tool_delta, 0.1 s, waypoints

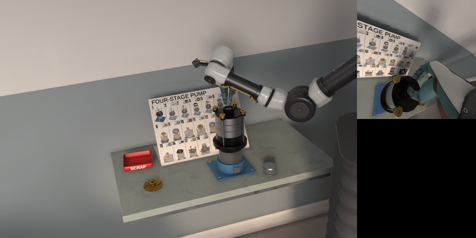R 140 563 1352, 0 100 -1, 35 1 94, 31, tips 15 24 124, 24 69 125, 6 70 126, -10 40 66, -22 39 60. Base. Camera 880, -4 43 90, 100 9 0

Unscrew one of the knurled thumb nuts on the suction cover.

R540501501499501531499t500500500i500500500m500500500r500500500l501500499 B500501500
